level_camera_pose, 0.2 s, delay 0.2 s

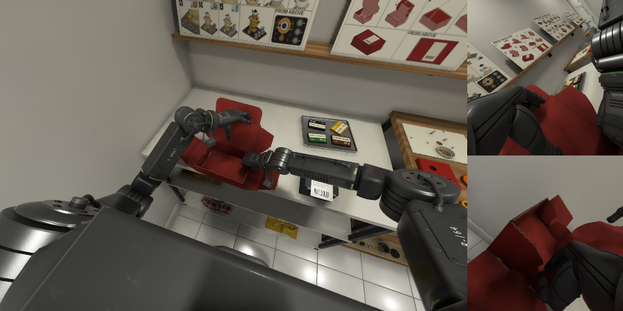R 65 605 359, 2 97 23, -89 -9 45, 0, tips 14 31 90, 16 42 92, 6 38 50, -9 36 47, -18 35 43. L 21 445 427, 39 89 22, -78 45 -45, 81, tips 13 11 103, 18 -88 105, 3 -90 105, -9 -89 103, -24 -88 86. Base. Head 18 55. Camera 1419, 0 82 57, 100 0 0
R516651340502597523411491545000t500500500i500500500m500500500r500500500l500500500 L505611357539589522422545455081t500500500i500500500m500500500r500500500l500500500 B500500500 E500500

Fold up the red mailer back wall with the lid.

R517653340502597522412491546000t505515491i503489492m500499502r500499500 L503611351539589522423545455081i499498499r499497499
